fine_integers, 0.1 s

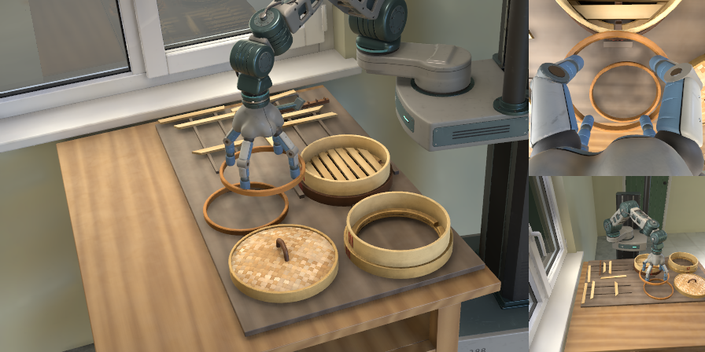R 545 251 106, 0 0 -100, 54 84 1, 142, tips 0 -81 158, 80 0 158, 0 80 158, -81 0 158. Base. Camera 622 1754 1045, -4 -84 -54, -99 11 -8
54543,25086,10648,8918,30090,91,14216,0,-8101,15796,8040,0,15825,0,8015,15817,-8074,0,15821,0,0,0

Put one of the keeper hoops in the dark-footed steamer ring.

47662,23716,12269,8928,30140,31,16040,0,-9001,15515,9189,0,15467,0,9265,15425,-9024,0,15530,6,0,-1
